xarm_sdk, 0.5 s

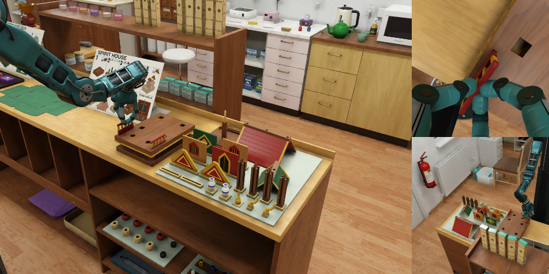R 444 342 974, -3 7 -100, 51 -86 -8, 3, tips 0 -13 152, 7 4 150, -7 4 152. Base. Camera 199 -932 1627, 37 78 -50, 91 -42 2
arm.set_servo_cartesian([444.3, 341.8, 973.9, -175.6, -0.7, 30.6])
arm.set_gripper_position(17)
arm.move_thumb(0.0, -13.1, 152.2)
arm.move_index(7.3, 4.2, 150.4)
arm.move_middle(-6.7, 3.9, 151.5)
base.move(0.0, 0.0, 0.0)

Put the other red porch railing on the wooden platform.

arm.set_servo_cartesian([445.2, 342.6, 972.5, -175.6, -0.6, 30.5])
arm.set_gripper_position(0)
arm.move_thumb(0.0, 2.7, 143.4)
arm.move_index(5.3, -4.8, 146.9)
arm.move_middle(-0.8, -7.1, 146.3)
